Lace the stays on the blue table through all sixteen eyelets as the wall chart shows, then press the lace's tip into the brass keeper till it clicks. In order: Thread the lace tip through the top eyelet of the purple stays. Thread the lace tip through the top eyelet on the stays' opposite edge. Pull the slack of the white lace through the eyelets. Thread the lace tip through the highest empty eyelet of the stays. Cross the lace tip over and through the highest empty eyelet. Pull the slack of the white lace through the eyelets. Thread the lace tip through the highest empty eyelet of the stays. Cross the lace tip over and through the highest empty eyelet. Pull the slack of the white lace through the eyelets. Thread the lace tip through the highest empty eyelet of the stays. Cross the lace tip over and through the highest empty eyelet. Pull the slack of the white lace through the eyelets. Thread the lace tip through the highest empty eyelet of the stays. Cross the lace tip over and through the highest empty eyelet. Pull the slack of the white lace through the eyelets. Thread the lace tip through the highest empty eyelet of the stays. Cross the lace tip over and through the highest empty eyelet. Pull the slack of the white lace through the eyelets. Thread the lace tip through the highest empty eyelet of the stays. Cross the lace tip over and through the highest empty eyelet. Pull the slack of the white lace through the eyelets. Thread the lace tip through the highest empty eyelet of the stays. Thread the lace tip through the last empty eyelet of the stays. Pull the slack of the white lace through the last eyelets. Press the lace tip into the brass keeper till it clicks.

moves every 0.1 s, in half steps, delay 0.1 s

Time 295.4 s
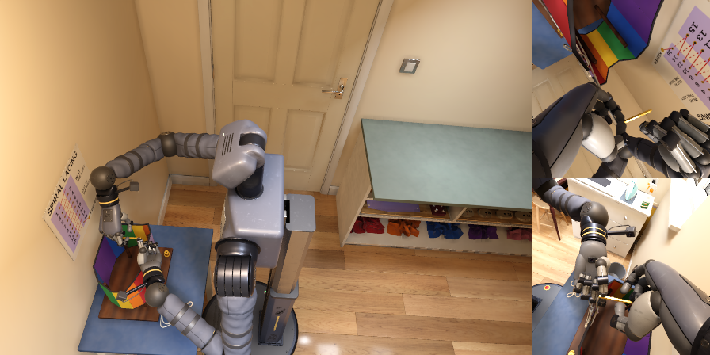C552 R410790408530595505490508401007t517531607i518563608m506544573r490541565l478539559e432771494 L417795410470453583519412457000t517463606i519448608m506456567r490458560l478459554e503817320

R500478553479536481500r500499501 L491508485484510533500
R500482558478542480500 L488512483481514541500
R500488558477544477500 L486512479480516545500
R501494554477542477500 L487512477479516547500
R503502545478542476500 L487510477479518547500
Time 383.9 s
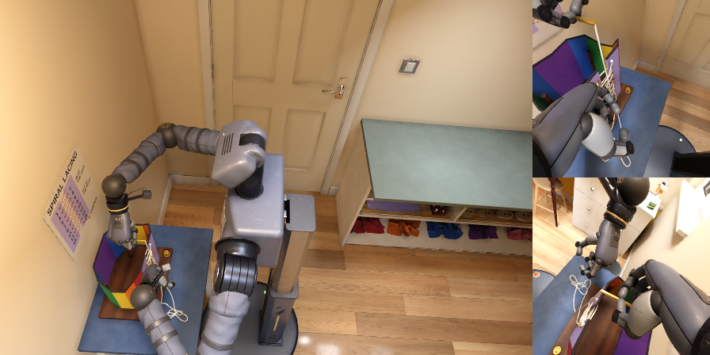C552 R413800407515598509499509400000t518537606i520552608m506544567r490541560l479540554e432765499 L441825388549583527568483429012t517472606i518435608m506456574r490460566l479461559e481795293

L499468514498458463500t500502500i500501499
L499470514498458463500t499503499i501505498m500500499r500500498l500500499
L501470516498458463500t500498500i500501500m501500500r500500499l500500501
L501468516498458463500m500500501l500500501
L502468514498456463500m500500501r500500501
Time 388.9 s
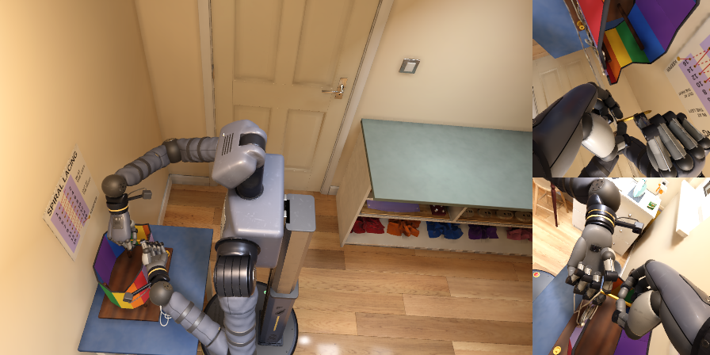C552 R413800407515598509499509400000t518537606i520552608m506544567r490541560l479540554e435779493 L420798410460459582504410457000t518464606i519443608m507457574r490460566l479461560e507819323

Lt500504500i500505500
Li500505500
Li501505499
Li500501500
Lt500496499i500502498m500500499r500500498l500500498
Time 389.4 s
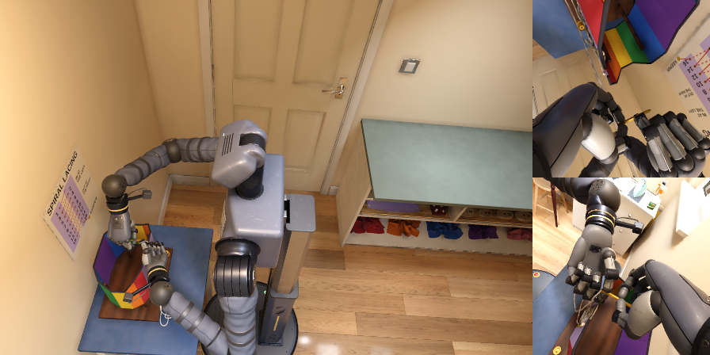C552 R413800407515598509499509400000t518537606i520552608m506544567r490541560l479540554e435779493 L420798410460459582504410457000t518468607i520450608m507457574r490460566l479461560e507819323

Lt500495498i500503497m500500497r500500497l501500497
Li501503498r500500497
Li501504498m500500497r500500497l501500497
Lt500496499m500500497r500500497
Lm500500497r500500497l500500498
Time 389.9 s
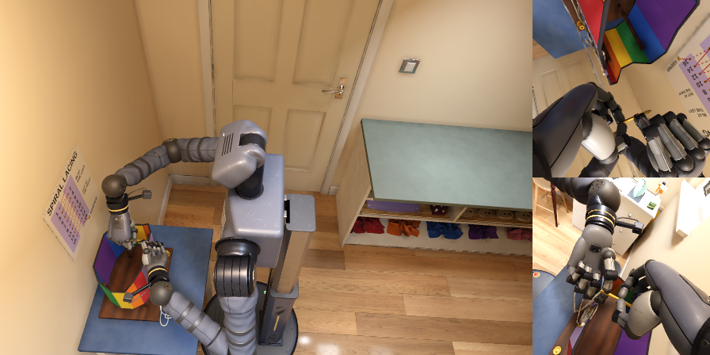C552 R413800407515598509499509400000t518537606i520552608m506544567r490541560l479540554e435779493 L420798410460459582504410457000t518465606i520449608m507456571r490460562l479461556e507819323

Lm500500497r500499497l500499498
Rm500500501
Rt500501500i500499499 Lm500500497l500499499
Rt500499500i500501500m500500499
Rt500498500i500502500m500500499 Lm500499499r499499499l500499499
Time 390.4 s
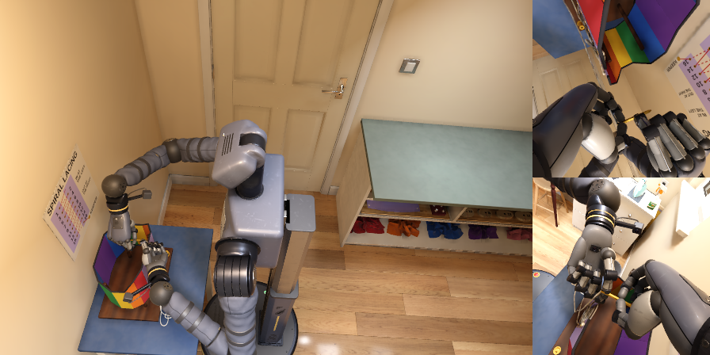C552 R413800407515598509499509400000t518537606i520552608m506544568r490541560l479540554e435779493 L420798410460459582504410457000t517465606i520449608m507456566r490459559l479460554e507819323

Rt500497500i500503500
Rt500496500i500504500
Rt500494501i499509500m500500502r500500502l500500502
Rt500498500i499507500m500499505l500499502
Rm500500505r500500502l500499504
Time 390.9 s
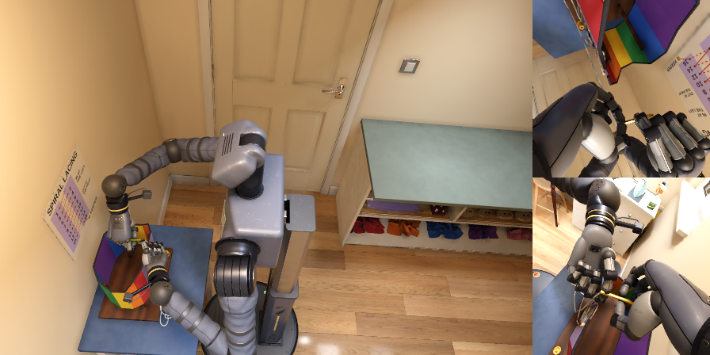C552 R413800407515598509499509400005t518531607i519560608m506544568r490541561l479540556e435779493 L420798410460459582504410457000t517465606i520450608m507455566r490458558l478459553e507819323

Ri499501500m500500504r500500502
Rm500500503
R500496500r500500502l500500501 L503500500
R500490500 L504500498497500500500
R500486497r500500502 L514504495492502501500
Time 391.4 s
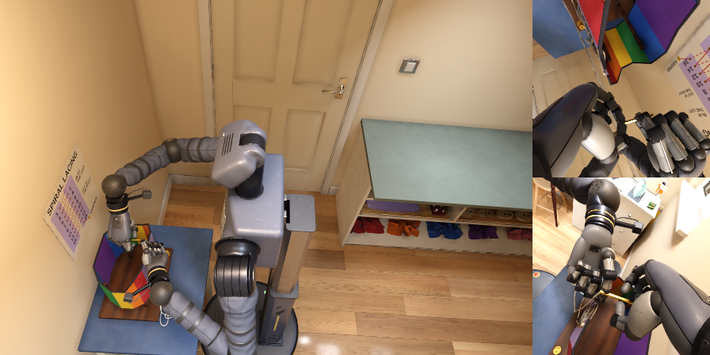C552 R413799407515598509499509400005t518532606i518562608m506543574r490541564l478539559e435778493 L420798410460459582504410457000t517465606i520450608m507455566r490458558l478459553e508819323

R500486497r500499501 L527512491484504501500
R501486498 L542524485476506502500
R501486498r500499501 L555534482470508502500
R500490500 L551554484472508504500
R499496502503500500500 L537578488479506501500
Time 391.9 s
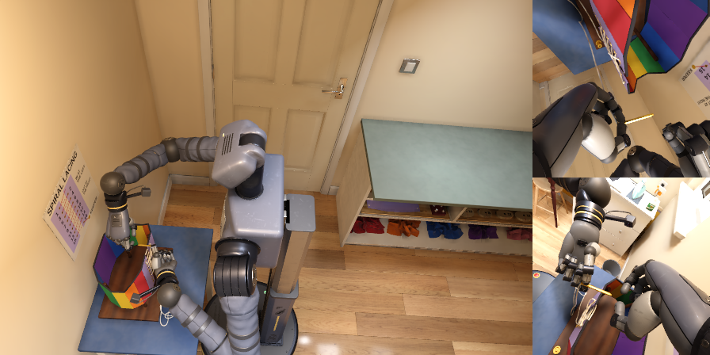C552 R413796407515598509499509400005t518532606i518562608m506543574r490540566l478539559e434777493 L430805407465475590504403475000t517465606i520450608m507455566r490458558l478459553e512815317

R499502504506502502500 L522600494487504500500
R499510507508502506500 L510614500
R500518510508502509500 L503622500
R499524507505500509500 L503624500
R502528504504500511500 L502622501
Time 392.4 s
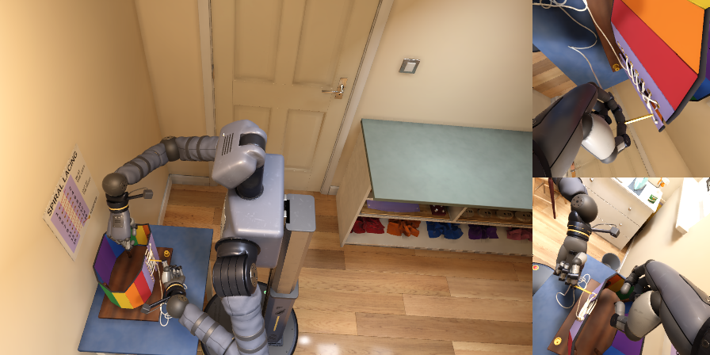C552 R413798408511598514497515401005t518532606i518562608m506543574r491540566l478539559e434776493 L434833406467482593504402483000t517465606i520450608m507455566r490458558l478459553e519812314

R504530501503500512500 L500618500
R503530500500498513500 L498606499
R504530498500498513500 L497588500
R504530498500498513500 L494566501
R506530499499498514500 L494550501
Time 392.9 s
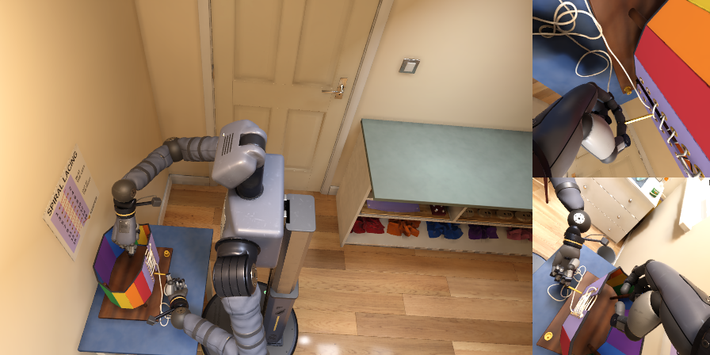C552 R413806408499599516496516401005t518532606i518562608m506543574r491540566l478539559e436779495 L434861406467482593504402482000t517465606i520450608m507455566r490458558l478459553e517816320

R504524501500498510500 L496532499
hold
L500502500
hold
hold
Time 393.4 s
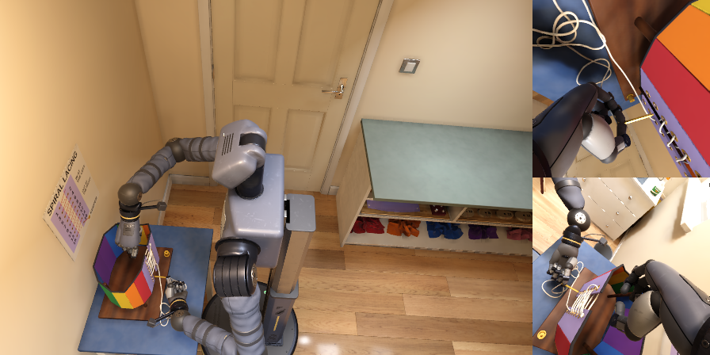C552 R413810409494599516497516401005t518532606i518562608m506543574r491540566l478539559e438781496 L433867406467482593504402483000t517465606i520450608m507455566r490458558l478459553e516817323

hold
hold
hold
hold
R489546494501502488500 L499502494498502486500
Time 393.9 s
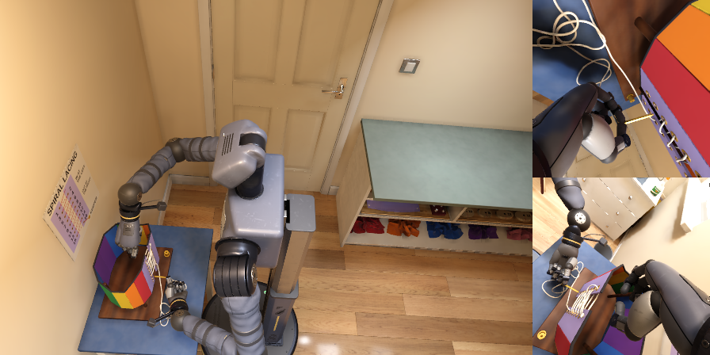C552 R413810409494599516497516401005t518532606i518562608m506543574r491540566l478539559e438781496 L433867406467482593504402483000t517465606i520450608m507455566r490458558l478459553e516817323

R480594490501504476500 L497504490498504476500
R474618488502506468500 L496504492499504482500
R471614488502506471500 L495502496
R475614490502506471500 L496500499
R477612490502506471500 L492498501
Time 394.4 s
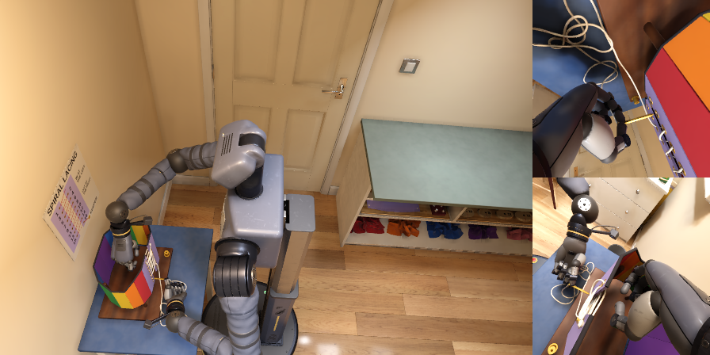C552 R408835406517597517496518402005t518532606i518562608m506543574r491540566l478539559e440789489 L432868405467487594492402484000t517465606i520450608m507455566r490458558l478459553e512817321

R482606491502506474500 L489498501
R486596489502504478500 L484498501
R496580492501504483500 L480500500
R508560493503504487500 L477500500
R519542495504504488500 L476498502
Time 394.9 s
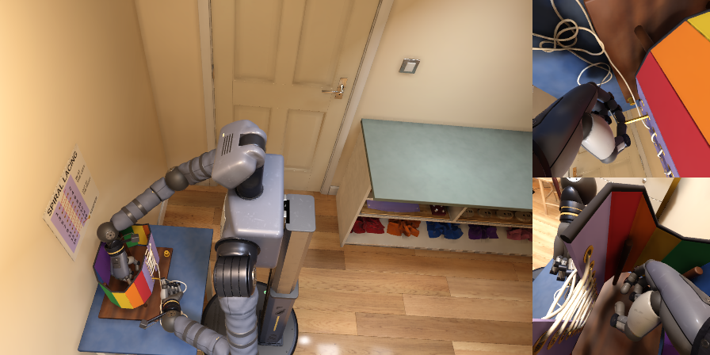C552 R406860403539591518497521402005t518532606i518562608m506543574r491540566l478539559e441795473 L428867405467487594492402484000t517465606i520450608m507455566r490458558l478459553e510818322

R529528495505504486500 L473498502
R530520498505504486500 L472498501
R524518498506502489500 L474498500
R522518502 L484498501
R518514503501500498500
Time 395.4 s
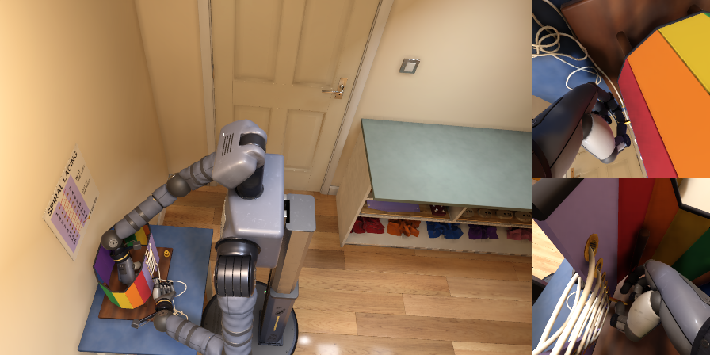C552 R413866403549585521497526403005t518532606i518562608m506543574r491540566l478539559e443797467 L422867405467487594492402484000t517465606i520450608m507455566r490458558l478459553e504819323

R512508504
hold
L500500500
R498500499t500504500i501496500
Rt500505500i501495500
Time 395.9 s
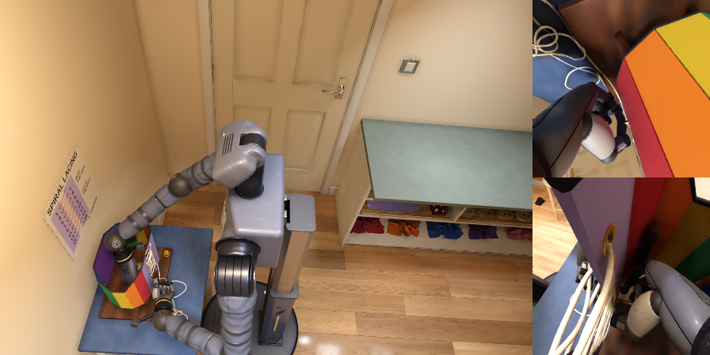C552 R415868403549585521497526403005t518532606i518562608m506543574r491540566l478539559e444799468 L422867405467487594492402484000t517465606i520450608m507455566r490458558l478459553e503819323

Ri501495500
Ri500495500
Ri500495500
Rt500501500i500495500
Rt500499500
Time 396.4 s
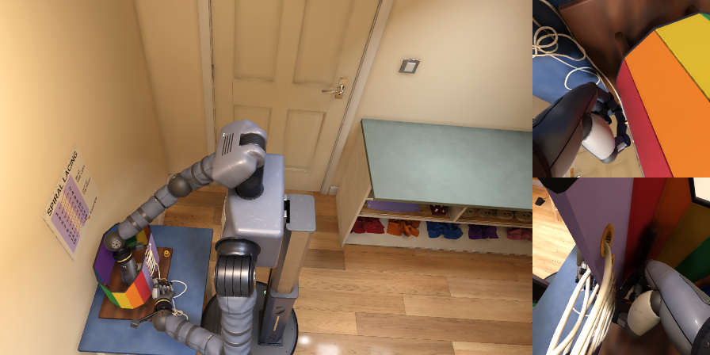C552 R415868403549585521497526403000t518537606i519554608m506543574r491540566l478539559e444799468 L421867405467487594492402484000t517464606i520450608m507455566r490458558l478459553e503819323

Rt500500499i500498498r500500499
Rm500500497r500500497l501501498
Rt500503499i500498499
Rm500500497r500500497l500500497
Rm500500497l500500498
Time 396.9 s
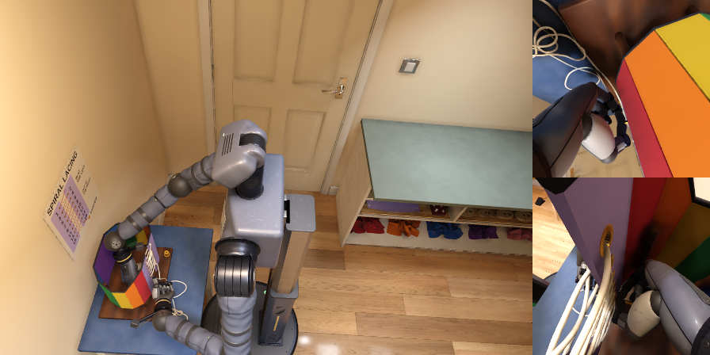C552 R415868403549585521497526403000t518537606i519553608m506543571r491540564l479540557e444799468 L421867405467487594492402484000t517464606i520450608m507455566r490458558l478459553e503819323

Rr499501498
Ri500498499
Rl500500499 Lt500499500i500501500
Rr500501499 Lt500501500i500499500
Lt500502500i500498500
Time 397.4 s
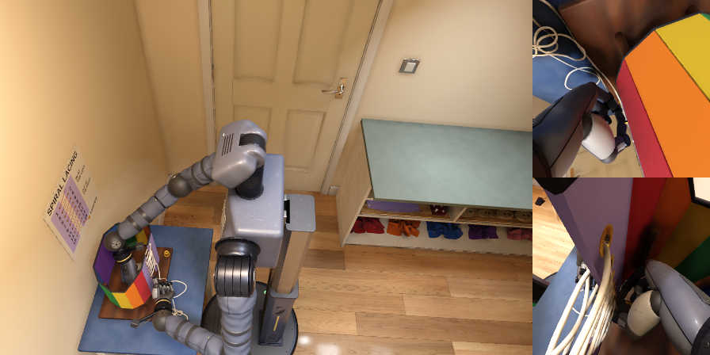C552 R415868403549585521497526403000t518537606i519553608m506543569r490541561l478540555e444799468 L421867405467487594492402484000t517465606i520450608m507455566r490458558l478459553e503819323

Lt500504500i500496500
Lt500507500i499490500m500500502r500500502l500501501
Lt500504500i498490500m500501505r500501504l501502503
Lt500499500m500501505r500501504
R497500500 L501500498m500501505r500501505l500500502
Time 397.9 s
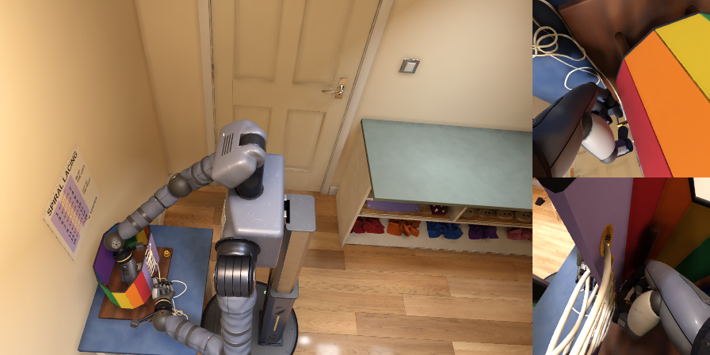C552 R415868403549585521497526403000t517537606i519553608m506543569r490541561l478540555e444799468 L421867405467487594492402484008t517471606i518439608m507456569r490459561l478460555e503819323

R484498501496498505500 L504498485r500501503l500500502
R467496500494498511500 L509494472r500500502
R459492501493498515500 L515484468m499500502r500500501l501500502
R460486502494496518500 L521472473502500501500
R471472505495496516500 L519450482506500505500r500500501l500500502
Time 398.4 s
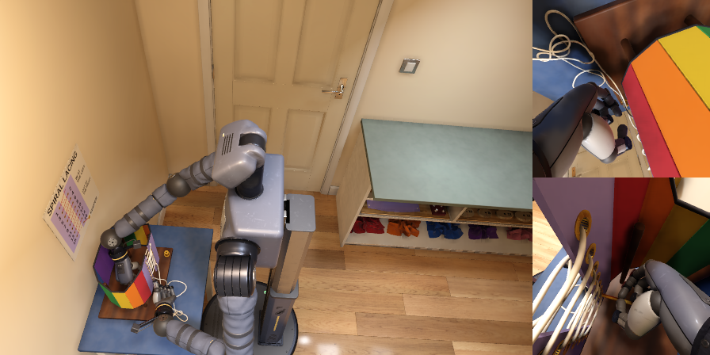C552 R408867403542589518496522402000t517537606i519553608m506543569r490541561l478540555e443797467 L424864400467487594492402484006t517468606i518437608m506457574r490460565l479461558e506817320

R479458507497498513500e488484531 L516432489509498507500
R488438509 L511418499511498509500
R494420508 L506410502513498510500
R499410507498500499500 L503406502513498513500l501500500
R502408507 L503406502515496514500
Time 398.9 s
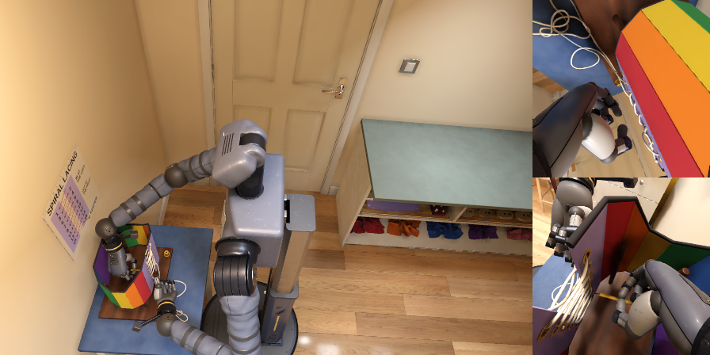C552 R404852405534592517496520402000t517537606i519553608m506543569r490541561l478540555e440793475 L427844398467477591499403475006t517468606i518437608m506457574r490460566l478461560e512813313

R508410506498500499500t501503499i501497499m500500499 L505404504516496512500
R509410505i501497498r500500499 L503404502516498512500
R512412504496502499500t501504498i501496498m500501498l500501499 L503404502514498511500
R512412504r500501498e488472526 L502406504514498511500
R513412503 L497412508514498511500
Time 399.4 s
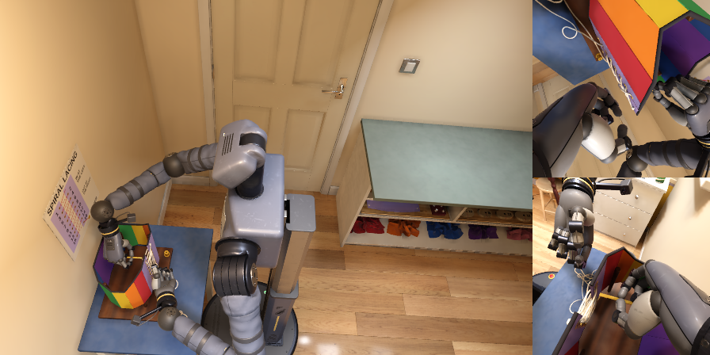C552 R406828406534593514495517402000t518537606i519552608m506544567r490541560l478540554e438787483 L428818398468462587510408463006t517468606i518437608m506457574r490460566l479461559e517810309

R513412503497500498500m500500499l501500499 L490424510511498509500
R512412504496502499500t500503498i500497498 L480438512508498506500
R512412504t500503499m500500501r500499501l501500500 L472452516
R510412503497502498500l500500501 L466462521
R510420503 L464470523
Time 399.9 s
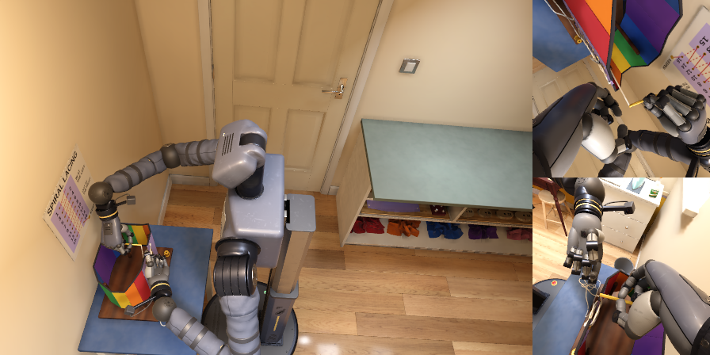C552 R409804407534593512494514401000t518537606i519552608m506544567r490542559l479541553e434780488 L423800402469454583516411457006t517468606i518437608m506457574r490460566l479461559e512811309

R506448502498500499500 L475482513
hold
hold
Rr500500501
hold
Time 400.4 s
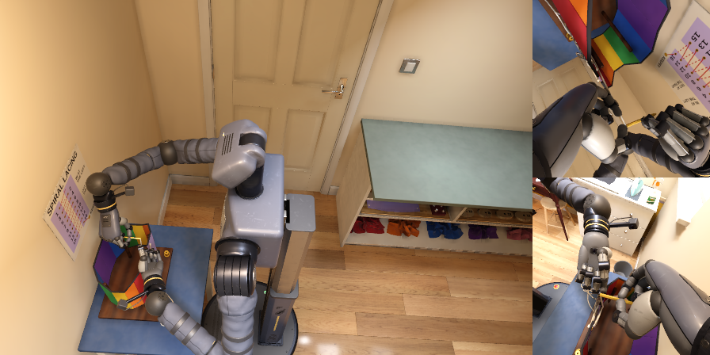C552 R410795407535593510494513401000t518537606i519552608m506544567r490541560l478541554e432776488 L419797404469454583516411457006t517468606i518437608m506457574r490460566l479461559e505813311

R500500500
hold
L502502501
hold
L502500501
hold
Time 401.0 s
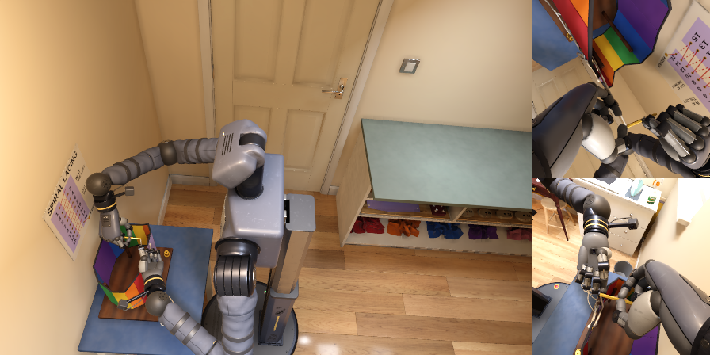C552 R410795407535593510494513401000t518537606i519552608m506544567r490541561l478541554e432776488 L419797404469454583516411457006t517468606i518437608m506457574r490460566l479461559e505813311

hold
L497496510501496498500
L494490518502492497500
L494488521502492497500
L494488518
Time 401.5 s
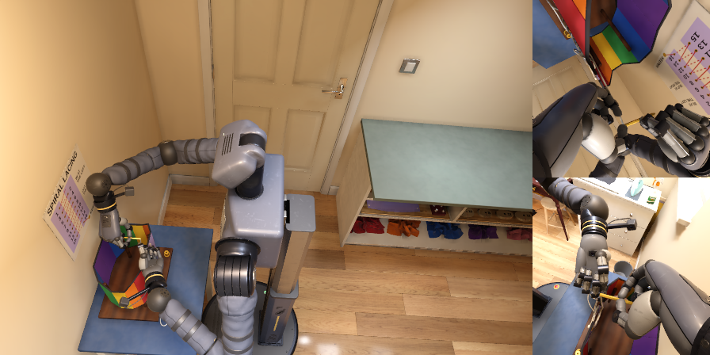C552 R410795407535593510494513401000t518537606i519552608m506544567r490541561l478541554e432776488 L418796406465454581517411457006t517468606i518437608m506457574r490460566l479461559e505814313

L494490518501498498500
L493492515
hold
L499498502
hold
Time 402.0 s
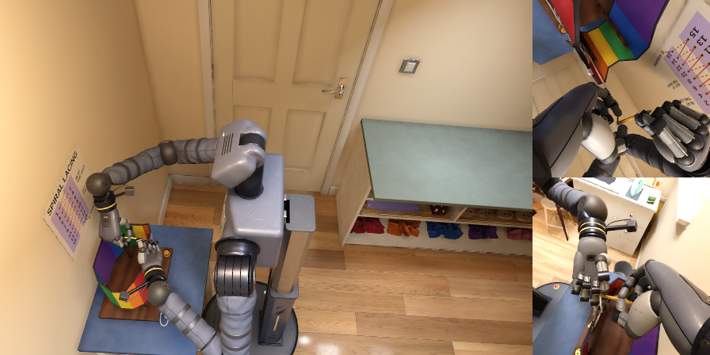C552 R410795407535593510494513401000t518537606i519552608m506544567r490541561l478541554e432776488 L417794410464453581516412456006t517468606i518437608m506457574r490460566l479461559e503816318

Lt500496500i500505500
hold
Lt500496500i500505500
Li501505500
Li501505500
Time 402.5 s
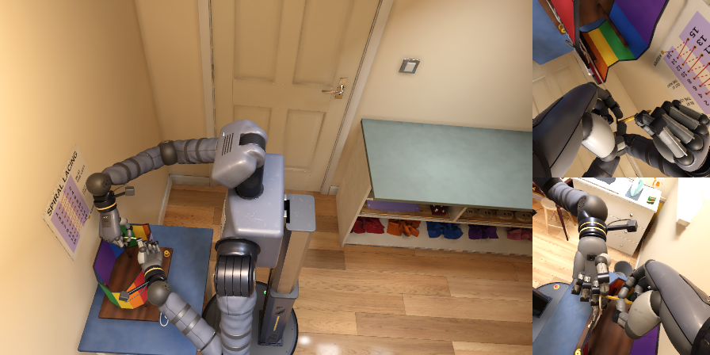C552 R410795407535593510494513401000t518537606i519552608m506544567r490541561l478541554e432776488 L417794410464453581516412456000t517464606i518442608m506457574r490460566l479461559e503816318

Lt500499500i501506499
Lt500498500i500506499
Lt500500499i500502499
Lt501496498i501504498m500500498r500499498l500500498
Li501505497m501500497r500500497
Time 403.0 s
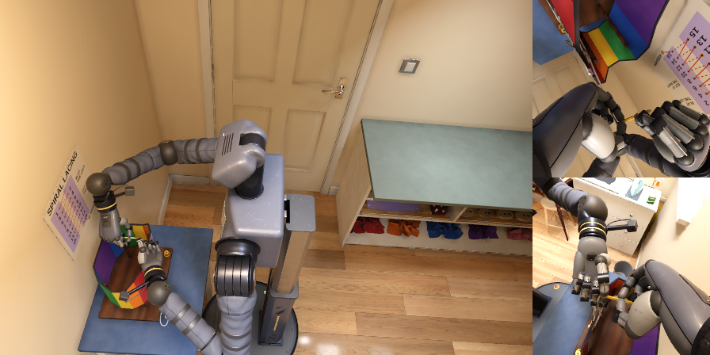C552 R410795407535593510494513401000t518538606i519553608m506544567r490541561l478541554e432776488 L417794410464453581516412456000t517464607i519447608m506457574r490460566l479461559e503816318

Lm500500497r500500497l500500497
Lm500500497r500500497
Lm500500497r500500497l501499498
Lm500500497r500500497l501499498
hold
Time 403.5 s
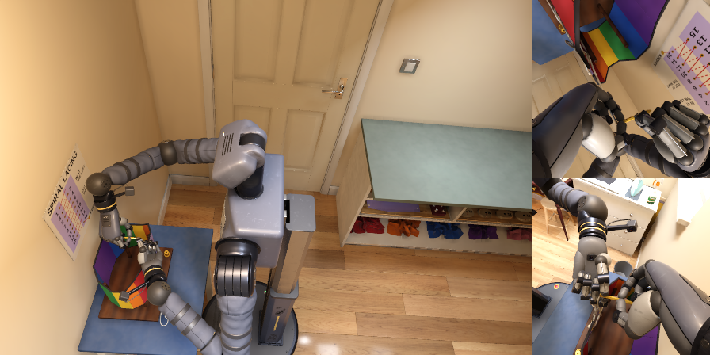C552 R410795407535593510494513401000t518538606i519553608m506544567r490541561l478541554e432776488 L417794410464453581516412456000t518463606i519448608m506457569r490460561l479460555e503816318

Rt500501499i500499499 Lm500500497r500499498l500500498
Rt501500500i500499500
Rt500498500i500501500
Rt500497500i500503500 Lm500499499r500499499l500499499
Rt500496500i500505500
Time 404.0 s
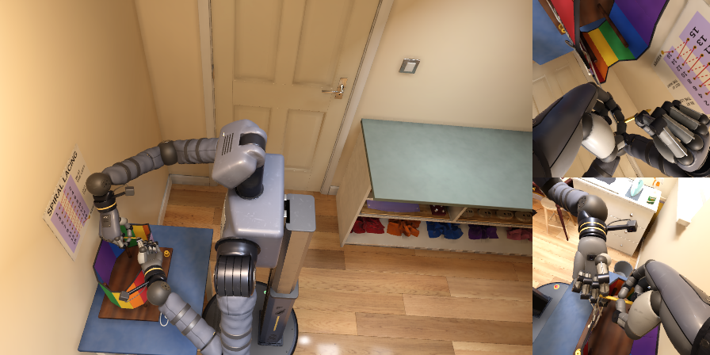C552 R410795407535593510494513401000t518536606i519553609m506544567r490541561l478541554e432776488 L417794410464453581516412456000t518463606i519448608m506457566r490459559l479460553e503816318

Rt500494500i499509500m500500502r500500501l500499501
Rt500497500m500499503r500499503l500499503
Ri499504499m500499505l501498503
Rr500499503l501499503
Rr500500502
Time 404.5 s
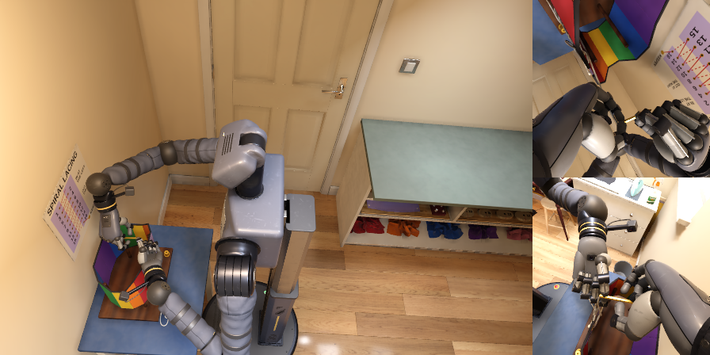C552 R410795407535593510494513401006t518532606i518563608m506543572r490540563l479539557e432776488 L417794410464453581516412456000t518463606i519448608m506456565r490458558l478459552e503816318

R500488503498502499500m500500502r500500502
R501470506497506498500l500500501 L500500500499500502500
R499460514493514492500 L498502496495504509500
R498464529490526487500 L496506492491508518500
R497474543483536482500 L493510487487510530500
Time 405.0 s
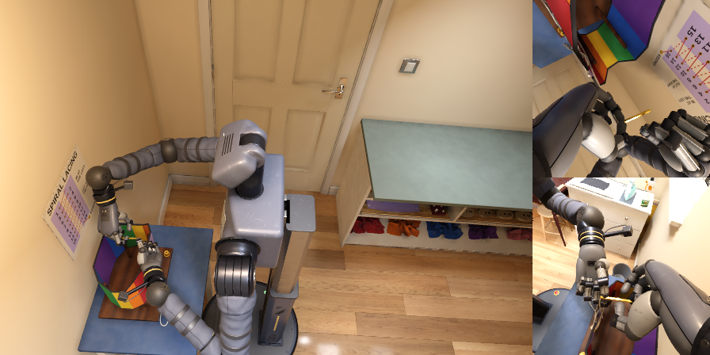C552 R410789409539592504487510401006t518532606i518563608m506543574r490540566l479539559e432775490 L417795409467454582519411458000t518463606i519448608m506456565r490458558l478459552e502816317

R497482553482540478500 L489512484482514539500
R498488554481542475500 L489512481478516544500
R501492551481542472500e553524569 L488512480479518547500
R506502545480540470500 L487512477479518547500
R510512536481538465500 L486512479479518550500
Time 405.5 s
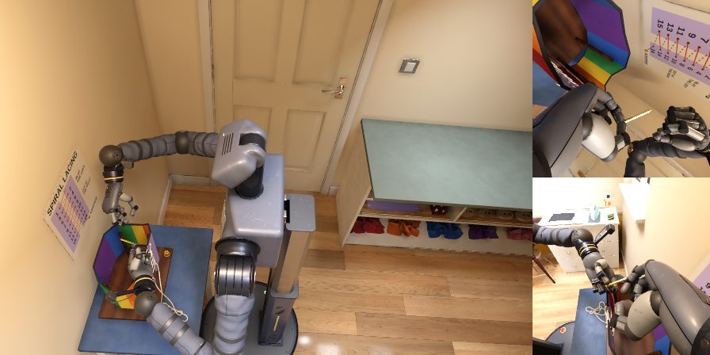C552 R411785421553580472452501412006t518532606i518563608m506543574r490540566l479539559e443781506 L415798405496461592547418468000t518463606i519448608m506456565r490458558l478459552e496812310

R515520527482534461500 L488508483479520550500
R517526523482532461500 L487506487479524547500
R520530520481532460500 L483504492480526545500
R520530520482532458500 L481502495480528545500
R521530522482532458500 L482500497481530544500
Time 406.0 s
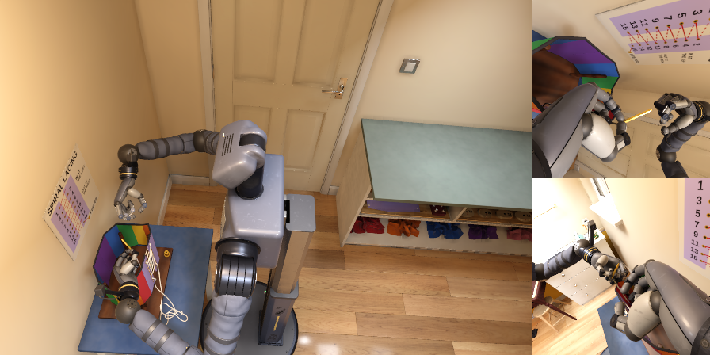C552 R415790426563551441428509431006t518532606i518563608m506543574r490540566l479539559e460789517 L412801402528484595572439468000t518463606i519448608m506456565r490458558l478459552e487810308

R522530520482532458500 L484498498481530544500
R522528517483530459500 L486498499481528544500
R522524514486530459500 L486498499480528545500
R523520510489528456500 L486500502481532544500
R524518508491526453500 L486500505481534541500
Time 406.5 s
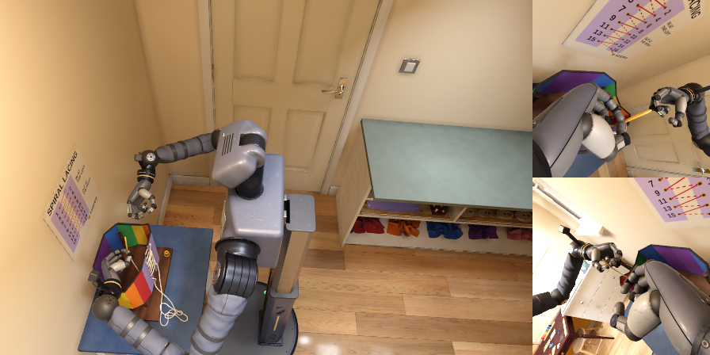C552 R421796430556517419418530451006t518532606i518563608m506543574r490540566l479539559e479794525 L409802401553517583582464455000t518463606i519448608m506456565r490458558l478459552e473806310

R522516507494526452500 L487502510481536538500
R521514506495526451500 L486506515479538534500
R522512504495524451500 L488506519478540531500
R524512506494524452500 L490506520478540531500
R525512504494526452500 L491508521480542532500
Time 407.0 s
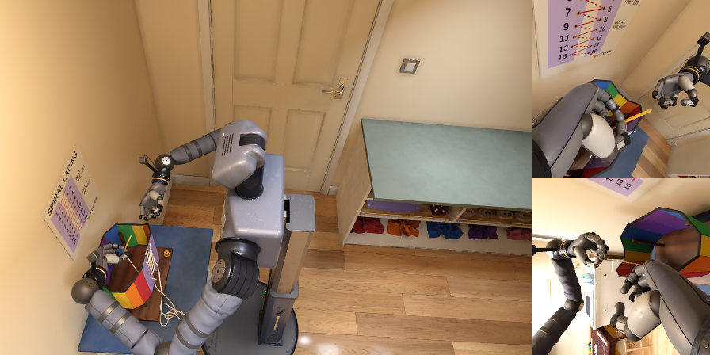C552 R426798431536491407430562466006t518532606i518563608m506543574r490540566l479539559e490791531 L406804403567550556571480433000t518463606i519448608m506456565r490458558l478459552e456801316

R526514502494526452500 L493508522480542530500
R524520501494526452500 L493508522480542530500
R526528500493528454500 L493508525480542532500
R528536496492530455500 L495510526481542531500
R531544493490532457500e520478513 L498512529481542531500
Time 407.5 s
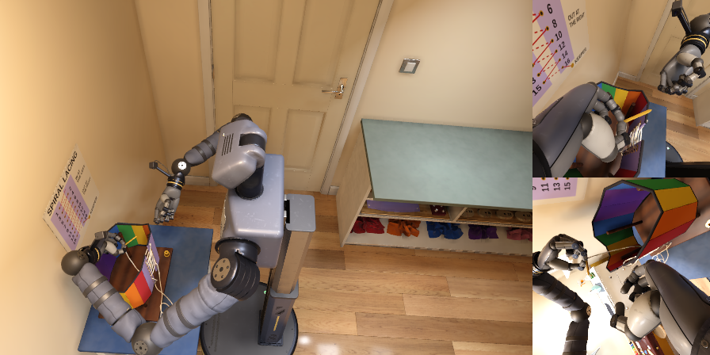C552 R431803432504475403455586476006t518532606i518563608m506543574r490540566l479539559e499784537 L404808408563576518546482413000t518463606i519448608m506456565r490458558l478459552e441793326

R532550492490532457500e513480510 L500512530483544532500
R530552490492532458500e504484508 L500512533484544531500
R523538493493526467500e498490506 L500514533484544531500
R511518499 L501514531484544531500
L502510524487534523500
